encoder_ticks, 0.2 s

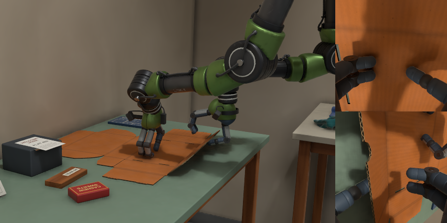R joints -33 -12 102 2 -94 26, 401 -49 47, 57 7 -82, 81 10 58, 44, tips 0 -32 130, 12 29 130, -12 29 130. L joints -13 14 65 42 -72 92, 525 41 3, 1 -2 -100, 1 -100 2, 42, tips 0 30 130, 12 -29 131, -12 -29 131. Torso joints 740. Base. Camera -48 1309 455, 37 -90 -22, -92 -39 3
1674,1911,3209,2073,973,2343,44,0,-32,130,12,29,130,-12,29,130,1899,2207,2786,2528,1225,3099,42,0,30,130,12,-29,131,-12,-29,131,740,0,0,2048

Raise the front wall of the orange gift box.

1706,1954,3210,2070,927,2313,42,0,-29,130,12,29,131,-12,29,131,1895,2212,2751,2519,1241,3085,53,0,38,134,12,-30,131,-12,-35,134,739,0,0,2048
